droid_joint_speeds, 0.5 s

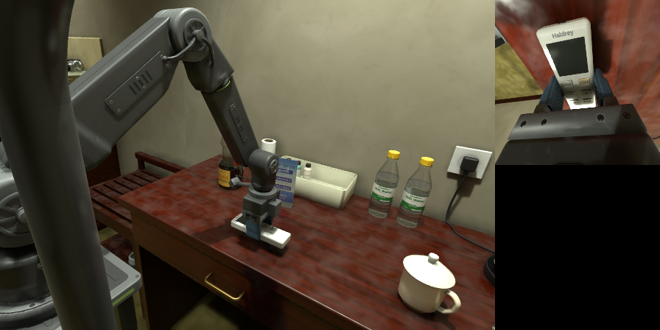R joints 7 47 102 0 31 -97, 434 -100 44, 0 0 -100, 100 0 0, 50. Camera -84 -383 467, 78 50 -39, 56 -83 5

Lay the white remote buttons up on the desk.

[-0.51, 0.05, -0.10, 0.00, 0.04, 0.51, 0.58]
